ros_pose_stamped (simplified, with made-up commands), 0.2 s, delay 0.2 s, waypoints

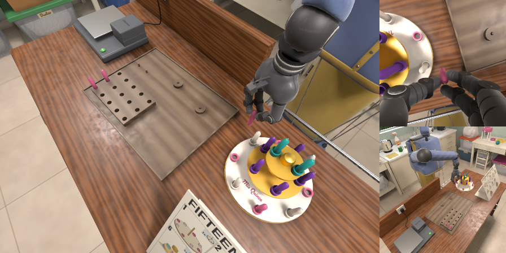R 566 12 137, 0 -5 -100, -18 -98 4, 2, tips 0 -14 176, 15 15 179, -15 6 176. Camera 898 178 594, -26 -43 -86, -85 52 0
pose: {position: {x: 0.5658, y: 0.0116, z: 0.1367}, orientation: {x: 0.996, y: -0.088, z: 0.003, w: 0.023}}
gripper: {position: 0.0022}
thumb: {thumb_x: 0.0000, thumb_y: -0.0141, thumb_z: 0.1761}
index: {index_x: 0.0152, index_y: 0.0148, index_z: 0.1786}
middle: {middle_x: -0.0152, middle_y: 0.0063, middle_z: 0.1763}

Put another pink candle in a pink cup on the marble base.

pose: {position: {x: 0.5076, y: 0.0880, z: 0.1285}, orientation: {x: 0.996, y: -0.085, z: 0.001, w: 0.021}}
gripper: {position: 0.0000}
thumb: {thumb_x: 0.0000, thumb_y: -0.0103, thumb_z: 0.1748}
index: {index_x: 0.0152, index_y: 0.0084, index_z: 0.1764}
middle: {middle_x: -0.0152, middle_y: 0.0067, middle_z: 0.1762}
